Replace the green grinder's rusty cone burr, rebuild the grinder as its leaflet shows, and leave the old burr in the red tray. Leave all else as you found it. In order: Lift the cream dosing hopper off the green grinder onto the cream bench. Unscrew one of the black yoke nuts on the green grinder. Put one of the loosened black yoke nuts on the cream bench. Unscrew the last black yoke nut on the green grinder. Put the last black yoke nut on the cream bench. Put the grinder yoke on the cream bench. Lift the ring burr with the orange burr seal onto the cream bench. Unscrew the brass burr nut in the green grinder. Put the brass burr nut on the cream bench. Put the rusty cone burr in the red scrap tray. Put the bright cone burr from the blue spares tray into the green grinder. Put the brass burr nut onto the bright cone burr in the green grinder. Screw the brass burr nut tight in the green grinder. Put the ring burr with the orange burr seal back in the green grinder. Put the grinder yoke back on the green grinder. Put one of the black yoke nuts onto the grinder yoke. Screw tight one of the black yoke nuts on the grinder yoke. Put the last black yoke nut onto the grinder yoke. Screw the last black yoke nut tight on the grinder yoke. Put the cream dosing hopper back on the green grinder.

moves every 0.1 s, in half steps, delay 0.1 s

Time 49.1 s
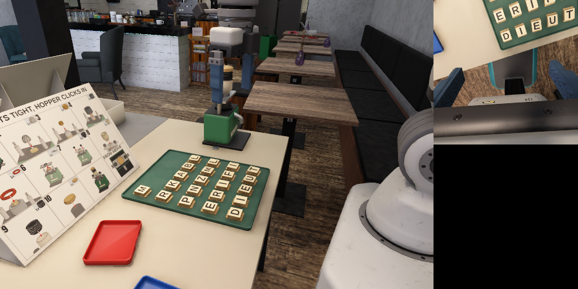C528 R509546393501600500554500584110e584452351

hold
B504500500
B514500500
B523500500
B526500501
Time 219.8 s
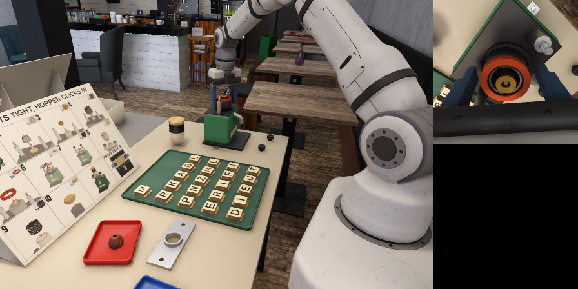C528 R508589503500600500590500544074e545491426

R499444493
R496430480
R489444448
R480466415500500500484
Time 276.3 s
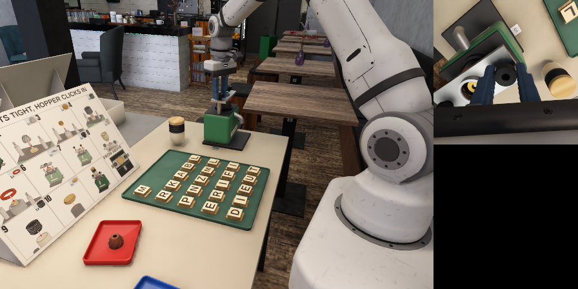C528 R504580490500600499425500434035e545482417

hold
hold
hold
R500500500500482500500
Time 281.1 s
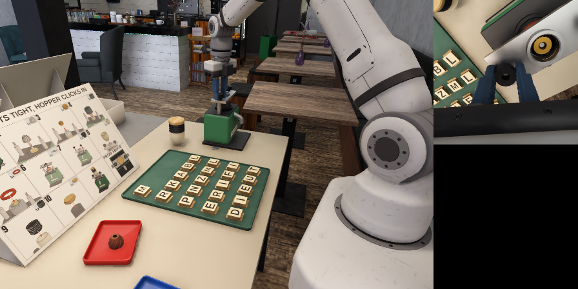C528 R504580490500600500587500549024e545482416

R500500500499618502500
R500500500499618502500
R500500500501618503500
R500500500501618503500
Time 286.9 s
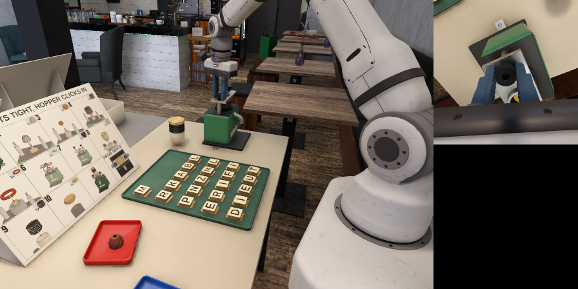C528 R504581490500600500437500577024e545482417

R500500500499608502500
R500500500501608503500
R500500500500608500500
R500500500500608500500
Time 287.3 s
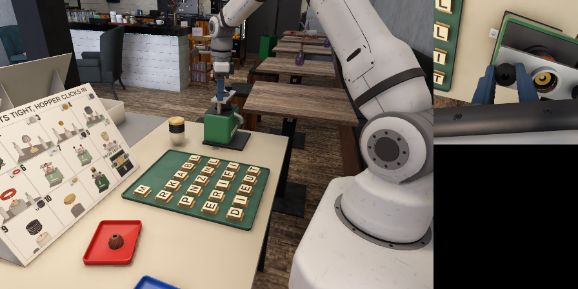C528 R504581490500600500513500599024e545482417

R500500500500608500500
R500500500500608500500
R500500500500608500500
R500500500500608500500
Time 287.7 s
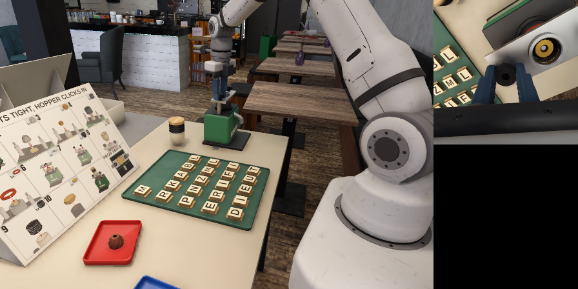C528 R504581490500600500581500558024e545482417

R500500500500608500500
R500500500502608501500
R500500500502608501500
R502500501499608502500
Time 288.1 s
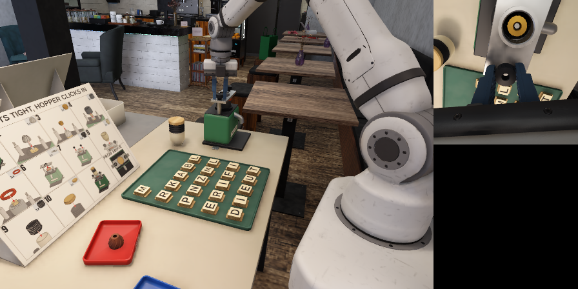C528 R504581490501600500598499480024e545482416

R502500501499608502500
R502500501501608503500
R502500501502608501500
R502500501502608501500
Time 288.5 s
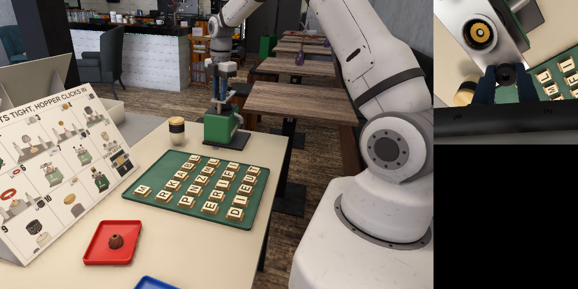C528 R504581490500600500553500415024e545482417

R502500501502608501500
R502500501502600501500
R502500501502580501500
R502500501502562501500
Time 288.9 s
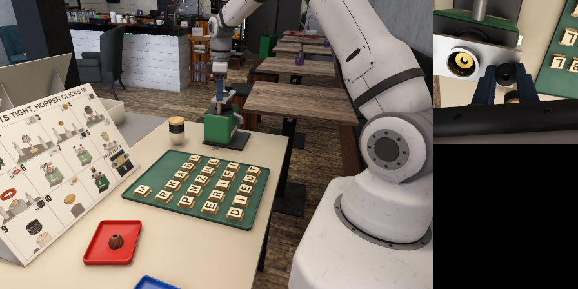C528 R504581490501600500484500401024e545482417

R502500501502556501500
R502500501502548501500
R503500499500528500500
R503500499500512500500
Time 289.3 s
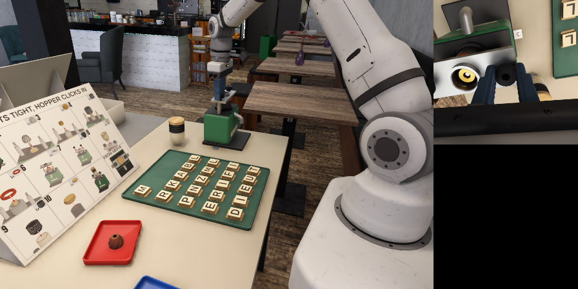C528 R504581490500600500455500411024e545482417

hold
hold
R500500500500502500517
hold
hold
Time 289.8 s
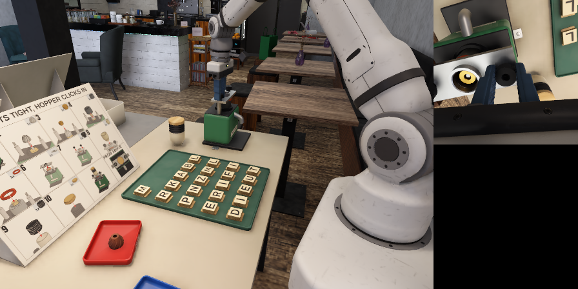C528 R504581490500600500454500411025e545482417

hold
hold
hold
R500492500
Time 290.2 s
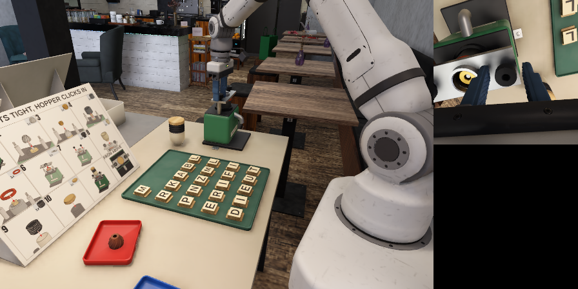C528 R504581490500600500453500412041e545482417

R500474500
R494462499500490500500
R481464498500466500500
R468476498500438500537
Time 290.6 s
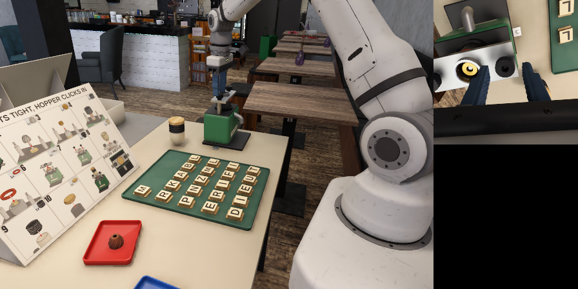C528 R502574490500600500463500407041e545480415

R458492500500418500500
R453504498501408498500
R450516499501406498500
R445526499500406500500
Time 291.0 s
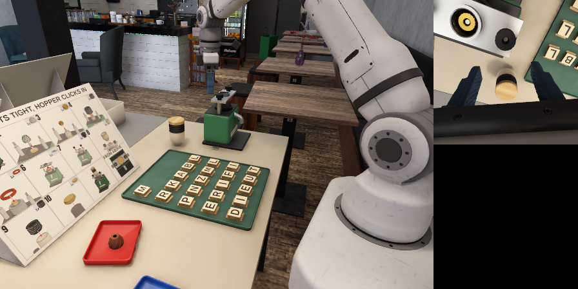C528 R492575489501600500529500404072e539484416

R447536499500406500500
R448540498500404500500
R450540499500404500500
R452540499500404500500
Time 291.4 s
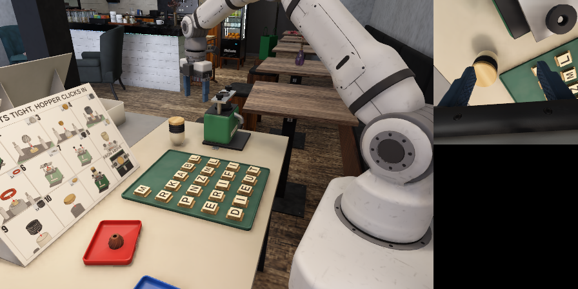C528 R480583489500600500585500447078e532492419

R452540499500404500500
R450540499500406500500
R453538498500412500500
R459534498500422500500
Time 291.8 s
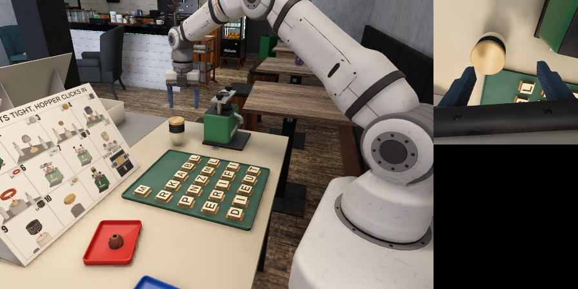C528 R470592489501600500599499515078e525501421

R470524499500442500500
R482514500502464501500
R494506499501484503500
hold
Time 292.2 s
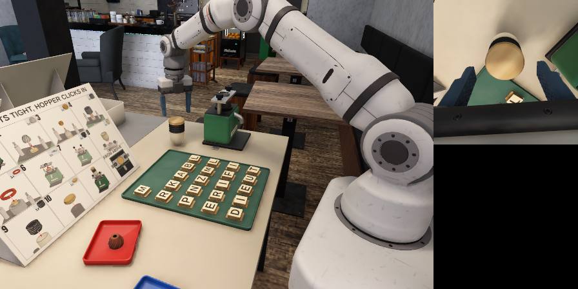C528 R465596489500600500590500544078e522505422

hold
hold
R499518502
R499538502
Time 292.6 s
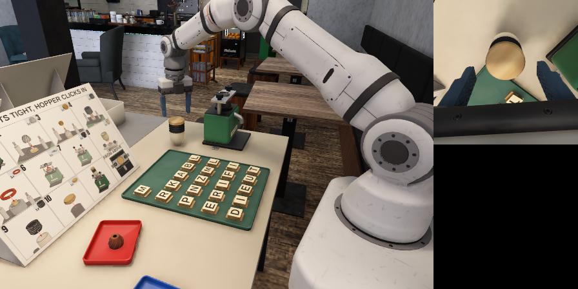C528 R465597489500600500590500544078e522506422

R500556500
R500564500
R500568500
R500568500
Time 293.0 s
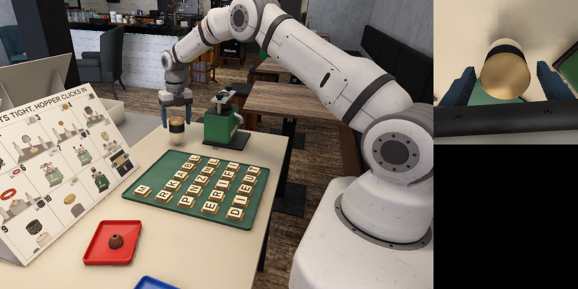C528 R465611489500600500590500544078e520512424

R501556498
R500542500
R500520500
R500506500
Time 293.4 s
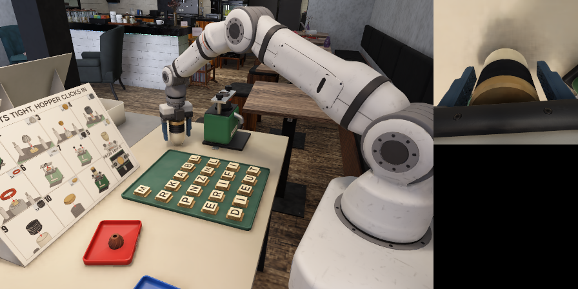C528 R465620489500600500590500544078e518518426

hold
R500500500500500500468
R500500500
hold
hold
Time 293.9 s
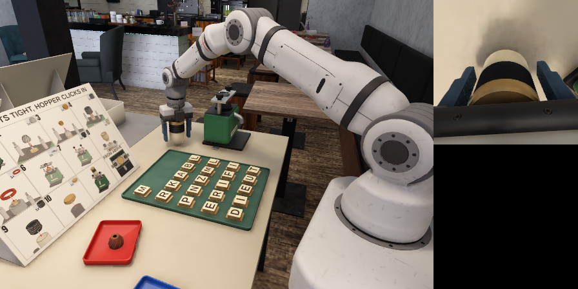C528 R465620489500600500590500544073e518518426

hold
hold
hold
hold
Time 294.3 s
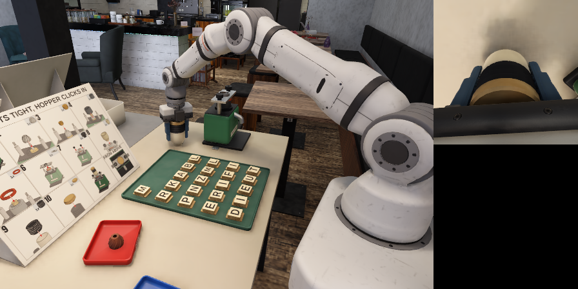C528 R465620489500600500590500544057e518518426

R502484501
R504464500
R514440504
R525422507
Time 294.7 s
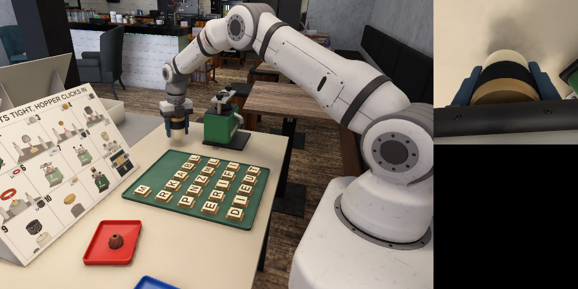C528 R466613489499600500590500544057e520513425

R537412511
R541408512
R541408512
R542410513
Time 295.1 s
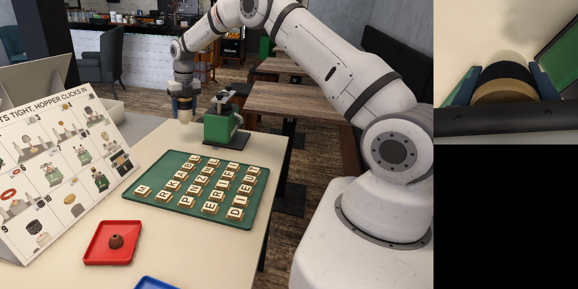C528 R474594492499600500590501544057e527501423

R543410512
R545410512
R552414516
R560424519
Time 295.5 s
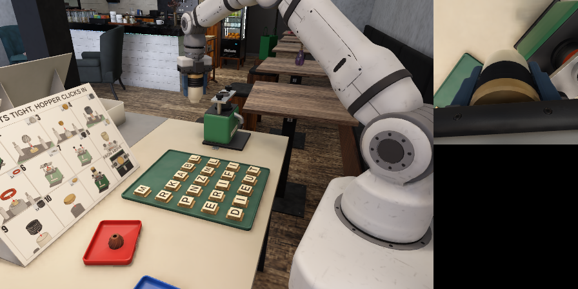C528 R484574495499600500590501544057e535491420

R573444523
R582464528
R584486528
R577504525
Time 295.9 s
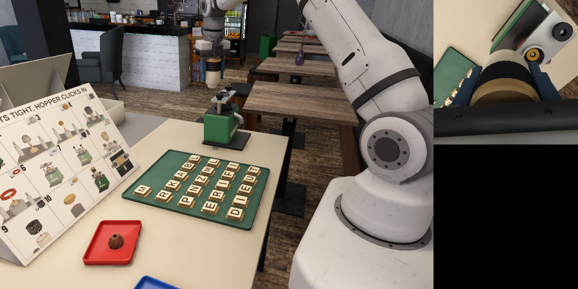C528 R501566501499600500590501544057e544486421

R549518514501500498500
R522524506
R504518502
hold
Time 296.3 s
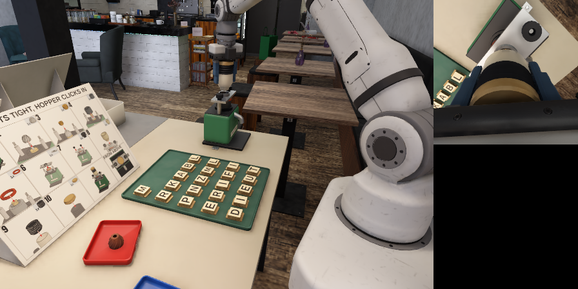C528 R508570503500600500590500544057e547486422

hold
R501498498
hold
R500506500
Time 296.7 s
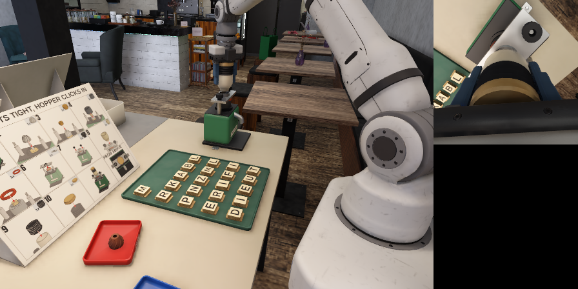C528 R508570503500600500590500544057e547486422

R500510500
R500514500
R500512500
R500512500
